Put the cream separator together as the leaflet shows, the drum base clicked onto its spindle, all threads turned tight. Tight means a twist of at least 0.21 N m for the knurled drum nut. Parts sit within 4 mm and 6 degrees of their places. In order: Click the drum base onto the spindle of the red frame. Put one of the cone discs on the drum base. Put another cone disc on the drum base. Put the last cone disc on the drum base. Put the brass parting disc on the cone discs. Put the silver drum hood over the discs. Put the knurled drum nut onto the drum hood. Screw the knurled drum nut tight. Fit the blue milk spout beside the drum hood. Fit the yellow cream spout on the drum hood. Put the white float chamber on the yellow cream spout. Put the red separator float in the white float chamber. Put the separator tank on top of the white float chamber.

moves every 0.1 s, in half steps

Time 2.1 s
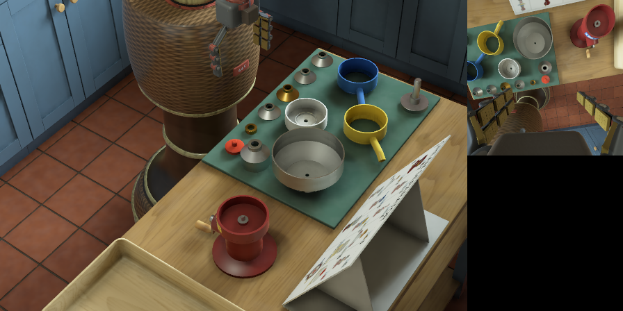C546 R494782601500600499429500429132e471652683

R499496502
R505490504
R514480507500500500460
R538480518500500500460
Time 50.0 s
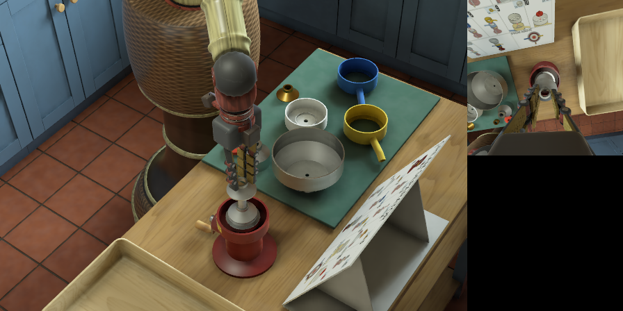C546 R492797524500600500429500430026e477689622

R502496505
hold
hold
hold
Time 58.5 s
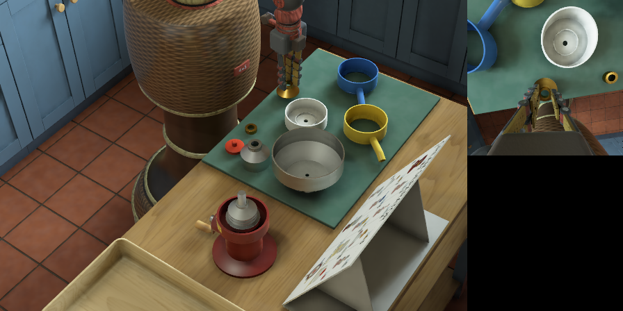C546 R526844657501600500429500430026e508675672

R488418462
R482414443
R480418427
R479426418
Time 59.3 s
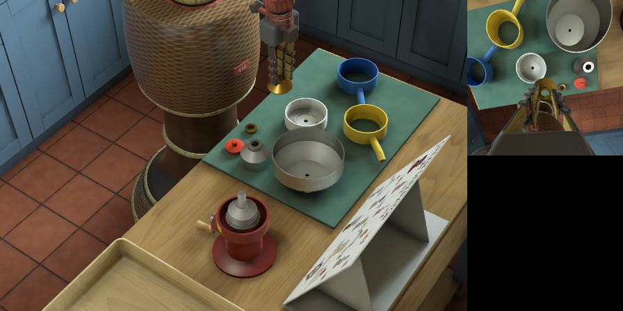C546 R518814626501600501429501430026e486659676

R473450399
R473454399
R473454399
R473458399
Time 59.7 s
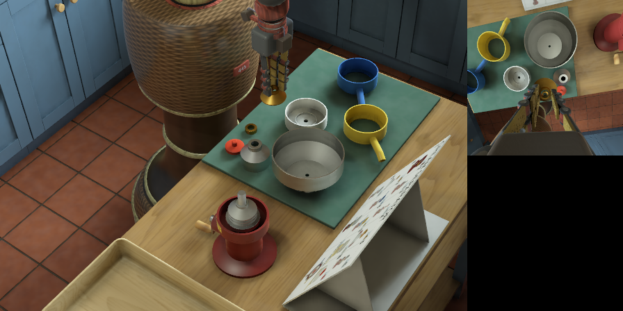C546 R513805604501600501429501430026e483659670

R472460396
R472462396
R472466396
R473468397
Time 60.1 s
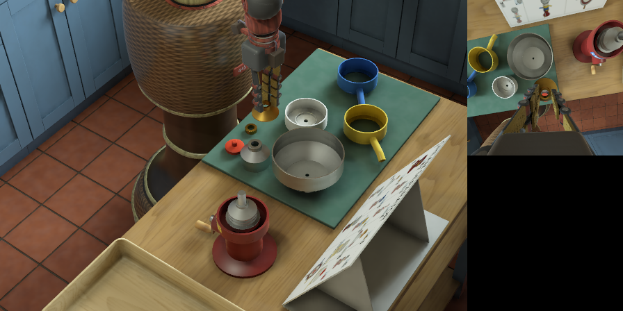C546 R507798582500600501429501430026e481662660

R473470397
R473472397
R472476396
R472480396
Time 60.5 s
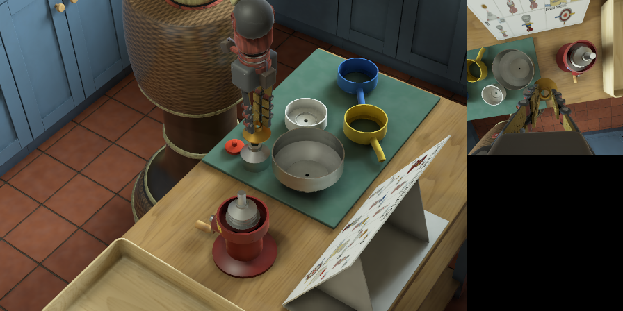C546 R501793559500600501429501430026e480667648

R472484394498500499500
R473490397
R473496397
R475508404
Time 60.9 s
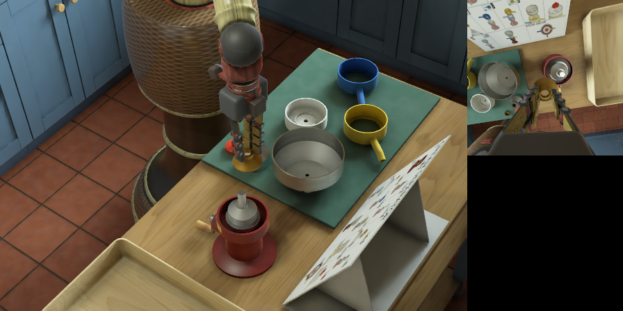C546 R495792536501600501429501430026e478678633

R478518413
R486522440
R491520467
R497512490
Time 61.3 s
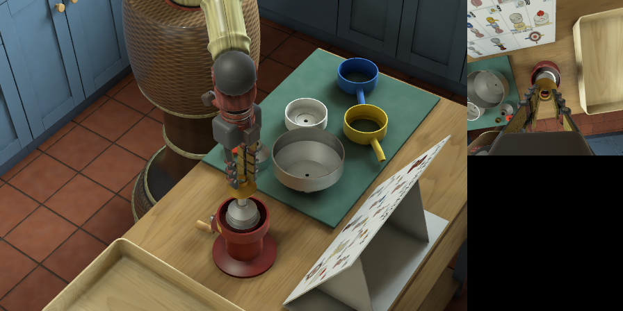C546 R492797524500600501429501430026e477688622

hold
R501494504
hold
hold
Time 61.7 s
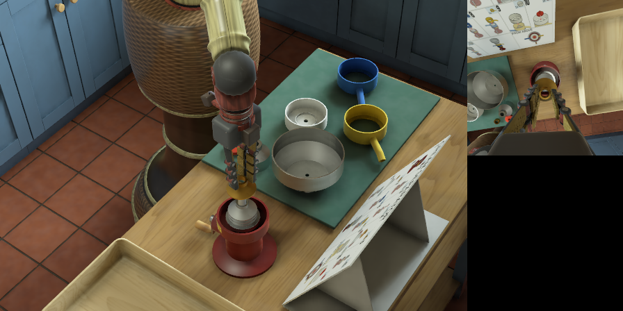C546 R492797525500600500429500430026e477689622

hold
hold
R502496505
hold
hold
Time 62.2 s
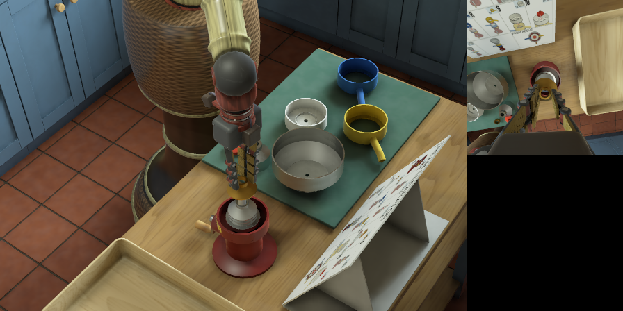C546 R492797525500600500429500430026e477689622

hold
R501508504
R501522504
R501538504
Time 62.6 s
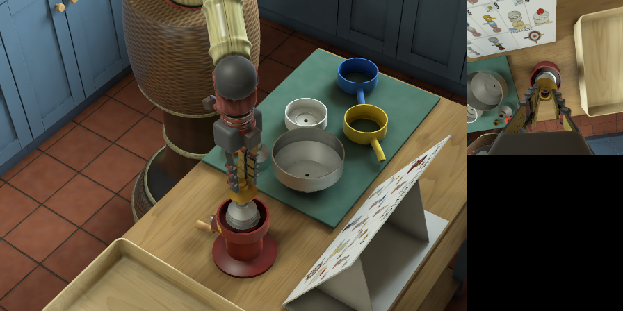C546 R492801525500600500429501430026e477690621

R499542502499498502500
R499544502
R501536503
R501526504
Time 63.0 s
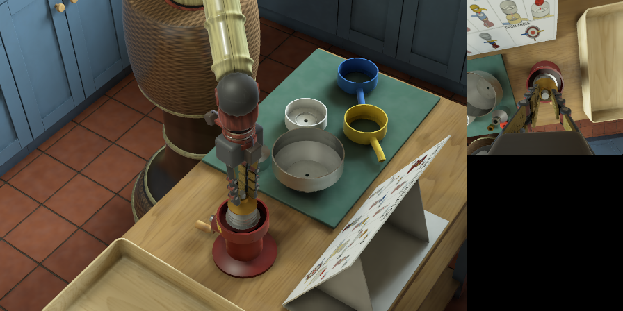C546 R492810524499600500429500429026e478694618

R501516504
R501508504
R501502504500502500514
hold
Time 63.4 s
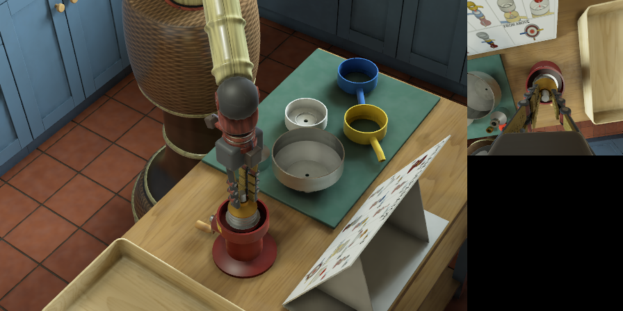C546 R492812525500600500429500430026e478695618

hold
hold
hold
hold
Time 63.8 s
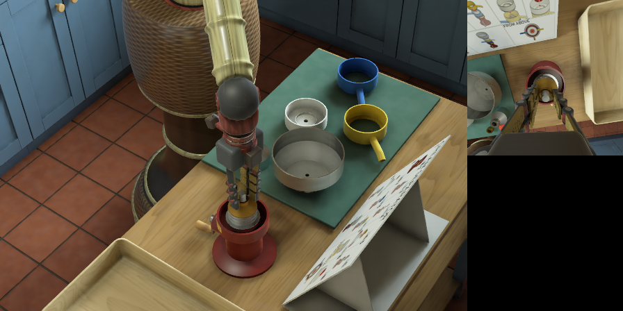C546 R492812525499600501429500430036e478695618

hold
hold
hold
R499496502
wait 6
R501494504
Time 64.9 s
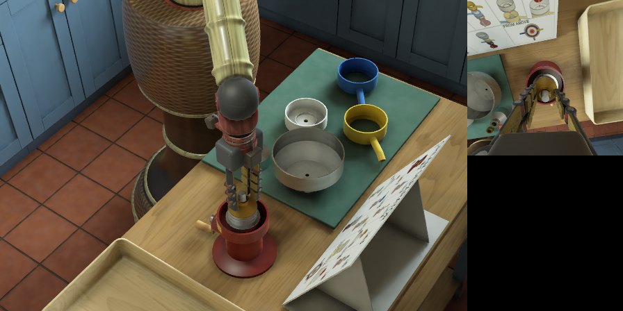C546 R492812525500600500429500430040e478695618

hold
hold
hold
R499478504
